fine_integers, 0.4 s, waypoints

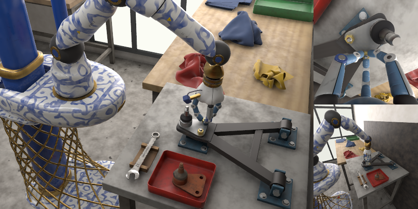R 547 26 74, -4 -1 -100, -36 93 1, 12, tips 0 -13 147, 14 6 146, -12 8 146. Base. Camera 692 -812 801, -28 73 -62, 93 36 0
54738,2553,7383,5652,-30482,-2,1201,0,-1347,14651,1352,580,14589,-1150,767,14553,0,0,0

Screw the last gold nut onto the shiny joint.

54694,2639,7329,-7543,-30158,292,1,0,-130,14013,-258,-47,13690,82,-238,13760,0,7,7
